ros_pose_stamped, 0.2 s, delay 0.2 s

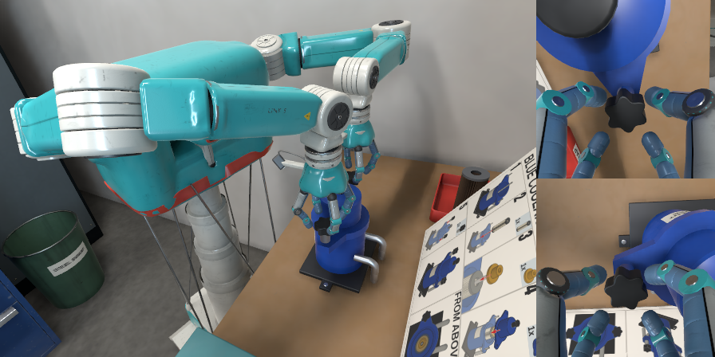R 427 20 198, 0 0 -100, 51 86 0, 47, tips 0 -30 123, 30 0 124, 0 30 123, -30 0 123. L 377 188 198, -1 0 -100, -66 -75 0, 47, tips 0 30 123, 30 0 123, 0 -30 123, -30 0 123. Base. Camera 713 -342 596, -64 54 -54, 69 71 -12
right_pose: {position: {x: 0.4269, y: 0.0196, z: 0.1979}, orientation: {x: -0.265, y: -0.964, z: 0.000, w: 0.001}}
right_gripper: {position: 0.0470}
right_thumb: {thumb_x: 0.0000, thumb_y: -0.0303, thumb_z: 0.1234}
right_index: {index_x: 0.0303, index_y: 0.0000, index_z: 0.1236}
right_middle: {middle_x: 0.0000, middle_y: 0.0302, middle_z: 0.1230}
right_ring: {ring_x: -0.0299, ring_y: 0.0000, ring_z: 0.1230}
left_pose: {position: {x: 0.3766, y: 0.1880, z: 0.1976}, orientation: {x: 0.936, y: -0.353, z: -0.003, w: 0.001}}
left_gripper: {position: 0.0467}
left_thumb: {thumb_x: 0.0000, thumb_y: 0.0303, thumb_z: 0.1232}
left_index: {index_x: 0.0300, index_y: 0.0000, index_z: 0.1229}
left_middle: {middle_x: 0.0000, middle_y: -0.0298, middle_z: 0.1231}
left_ring: {ring_x: -0.0300, ring_y: 0.0000, ring_z: 0.1229}
base: {forward: 0.0000, left: 0.0000, turn_left: 0.000}

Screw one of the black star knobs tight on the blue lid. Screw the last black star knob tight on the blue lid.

right_pose: {position: {x: 0.4264, y: 0.0202, z: 0.1966}, orientation: {x: 0.186, y: -0.982, z: 0.001, w: 0.003}}
right_gripper: {position: 0.0476}
right_thumb: {thumb_x: 0.0000, thumb_y: -0.0304, thumb_z: 0.1235}
right_index: {index_x: 0.0302, index_y: 0.0000, index_z: 0.1236}
right_middle: {middle_x: 0.0000, middle_y: 0.0301, middle_z: 0.1230}
right_ring: {ring_x: -0.0305, ring_y: 0.0000, ring_z: 0.1230}
left_pose: {position: {x: 0.3764, y: 0.1879, z: 0.1969}, orientation: {x: 0.994, y: 0.107, z: -0.004, w: -0.001}}
left_gripper: {position: 0.0469}
left_index: {index_x: 0.0302, index_y: 0.0000, index_z: 0.1228}
left_middle: {middle_x: 0.0000, middle_y: -0.0298, middle_z: 0.1230}
left_ring: {ring_x: -0.0301, ring_y: 0.0000, ring_z: 0.1228}
